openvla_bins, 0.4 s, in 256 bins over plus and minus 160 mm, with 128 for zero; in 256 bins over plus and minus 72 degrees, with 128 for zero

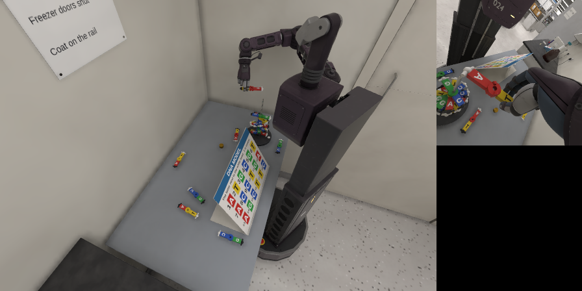R 148 -309 1086, 4 65 76, -9 76 -64, 14, tips 12 26 104, 20 52 105, 5 53 105, -8 36 47, -18 35 42. Base. Camera 1752, -5 -65 -76

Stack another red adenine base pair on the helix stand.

173 149 124 127 111 109 1 128 128 128 128 128 128 128 128 128 128 128 128 128 128 128 128 128 128
